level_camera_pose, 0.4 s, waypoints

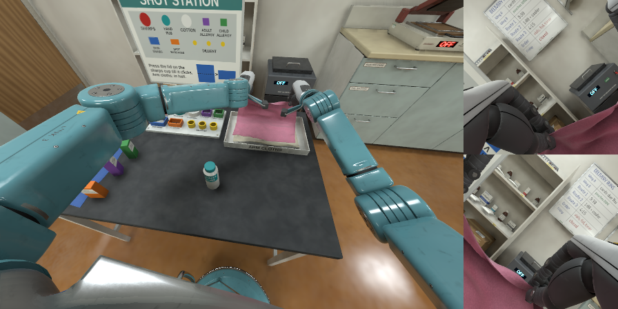R 238 349 557, 3 83 55, 5 -55 83, 0, tips 15 37 125, 21 50 126, 4 49 125. L 66 331 584, 11 84 54, -16 55 -82, 0, tips 14 -36 125, 21 -45 124, 4 -46 125. Base. Camera 456, 0 78 63, 100 0 0
R560587389503583555505445583000t500500500i500500500m500500500 L516583396511584554484555418000t500500500i500500500m500500500 B500500500

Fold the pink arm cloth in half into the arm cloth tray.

R560592393503581559505441581000t501514495i499491496m500496498 L517588400512581558484559421000t501485496i499505498m500503498
